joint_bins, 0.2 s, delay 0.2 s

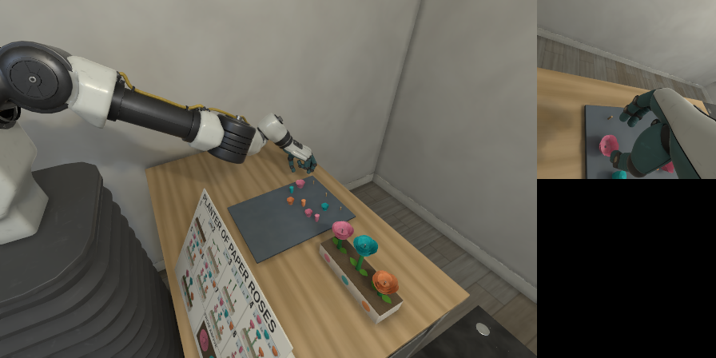R joints -14 57 61 26 -70 109, 169 -761 89, -2 -1 -100, -49 -87 2, 42, tips 15 18 124, 24 76 126, 6 76 126, -9 40 66, -22 39 59. Torso joints 449. Base. Camera -518 -349 697, 72 -29 -63, -40 -91 -5

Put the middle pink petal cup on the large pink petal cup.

130 126 124 127 132 126 113 128 128 128 128 128 128 128 128 128 128 128 128 128 128 128 128 128 128 128
